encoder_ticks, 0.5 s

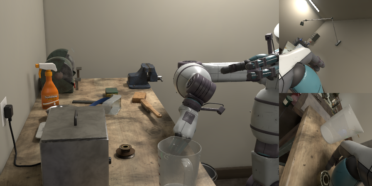R joints 125 5 -84 88 58 -67 15, 776 292 20, 35 -16 -92, 43 90 0, 34, tips 21 21 153, 21 96 154, 9 54 85. L joints 81 16 11 141 -24 -97 75, 643 448 349, 98 12 -13, 8 -97 -23, 119, tips 21 14 152, 30 -130 154, 6 -130 154. Torso joints 281. Camera 1049 1324 549, -14 -95 -28, -99 14 1
3475,2101,1096,3045,2705,1287,2223,34,21,21,153,21,96,154,9,54,85,2973,2229,2168,3652,1774,944,2898,119,21,14,152,30,-130,154,6,-130,154,281

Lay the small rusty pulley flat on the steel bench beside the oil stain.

3502,2101,1108,3031,2740,1277,2202,52,21,8,153,21,109,154,9,54,92,2976,2230,2167,3652,1774,942,2897,119,21,13,152,30,-130,154,6,-130,154,280
